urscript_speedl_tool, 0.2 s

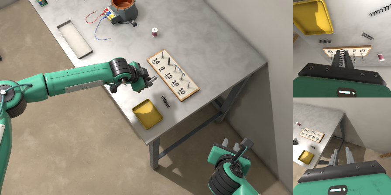R 249 887 242, 31 70 64, 91 -1 -42, 24. L -14 1037 556, 49 84 23, -33 -7 94, 16. Camera 1131, -2 91 42, 100 2 0

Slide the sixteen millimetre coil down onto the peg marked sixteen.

speedl(in_tool([0.000, 0.000, 0.000, 0.00, 0.00, 0.00]), a=5) # right
rq_move(199) # right
speedl(in_tool([-0.147, 0.002, 0.070, -0.06, -0.99, -0.14]), a=5) # left
rq_move(227) # left
